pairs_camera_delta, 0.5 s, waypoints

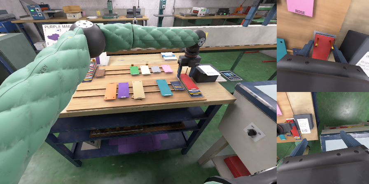R 562 -329 518, 0 76 65, 97 -16 18, 110. L 289 -106 681, 0 76 65, 100 -6 7, 66. Camera 399, -1 -76 -65

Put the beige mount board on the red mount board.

R: position x=+0 y=+0 z=+0 rotation rx=+0.0 ry=+0.0 rz=+0.0 | L: position x=-6 y=-28 z=-26
